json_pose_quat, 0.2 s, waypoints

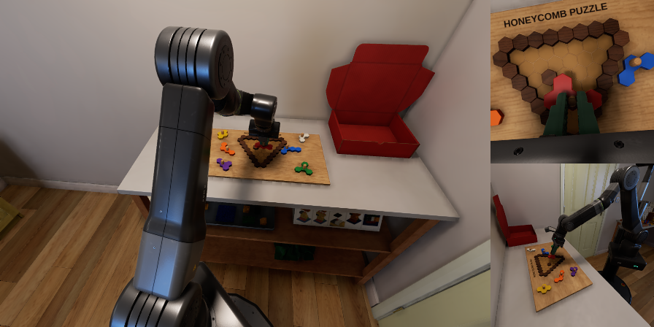R 363 -577 84, 23 -29 -93, -79 -62 0, 11. Camera -108 -57 656, 53 -47 -71, -66 -75 0
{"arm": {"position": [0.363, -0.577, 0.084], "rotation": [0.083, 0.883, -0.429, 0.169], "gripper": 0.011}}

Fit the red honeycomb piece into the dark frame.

{"arm": {"position": [0.360, -0.575, 0.084], "rotation": [0.069, 0.916, -0.355, 0.175], "gripper": 0.000}}
